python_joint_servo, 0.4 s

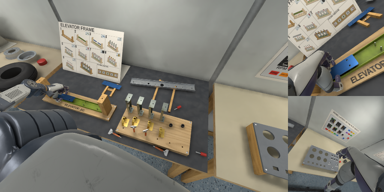R joints 117 89 -67 107 -86 102 -161, 391 -470 556, 0 0 -100, 100 0 0, 96, tips 15 -12 123, 21 106 124, 4 106 125, -13 107 122, -28 104 102. L joints -51 60 33 62 117 -34 -55, 241 761 39, 1 0 -100, -96 -28 -1, 21, tips 17 -22 107, 17 -70 108, 6 -45 64, -10 -42 57, -22 -41 52. Torso joints 855. Base. Camera 112 42 699, 51 34 -79, 56 -83 0
right.servo_j([2.050, 1.554, -1.177, 1.870, -1.506, 1.789, -2.818])
right.gripper.move(0.096)
right.move_thumb(0.015, -0.012, 0.123)
right.move_index(0.021, 0.106, 0.124)
right.move_middle(0.004, 0.106, 0.125)
right.move_ring(-0.013, 0.107, 0.122)
right.move_little(-0.028, 0.104, 0.102)
left.servo_j([-0.889, 1.049, 0.578, 1.077, 2.044, -0.594, -0.953])
left.gripper.move(0.021)
left.move_thumb(0.017, -0.022, 0.107)
left.move_index(0.017, -0.070, 0.108)
left.move_middle(0.006, -0.045, 0.064)
left.move_ring(-0.010, -0.042, 0.057)
left.move_little(-0.022, -0.041, 0.052)
torso.move(0.855)
base.move(0.000, 0.000, 0.000)

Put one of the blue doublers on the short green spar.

left.servo_j([-0.857, 1.045, 0.561, 1.056, 2.046, -0.604, -0.970])
left.gripper.move(0.005)
left.move_thumb(0.017, -0.024, 0.105)
left.move_index(0.018, -0.066, 0.106)
left.move_ring(-0.011, -0.042, 0.057)
left.move_little(-0.021, -0.040, 0.053)
